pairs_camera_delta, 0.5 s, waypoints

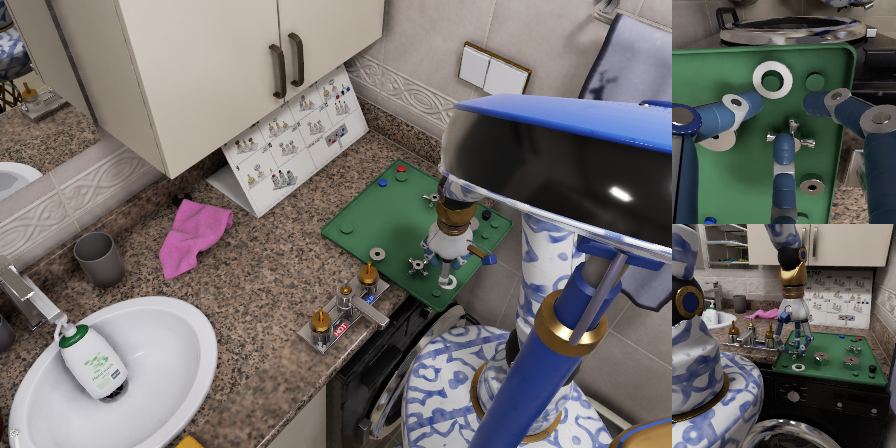R 229 92 1228, 5 61 79, -95 26 -15, 34, tips 0 -26 146, 21 12 146, -21 12 146. Base. Camera 1071, 1 -64 -77

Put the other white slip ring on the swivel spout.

position x=+16 y=-6 z=+2 rotation rx=-1.6 ry=-2.5 rz=+2.1 grip=+14 thumb thumb_x=+0 thumb_y=-6 thumb_z=+0 index index_x=+6 index_y=+4 index_z=+0 middle middle_x=-7 middle_y=+4 middle_z=+0 | base forward=+0 left=+0 turn_left=+0.0
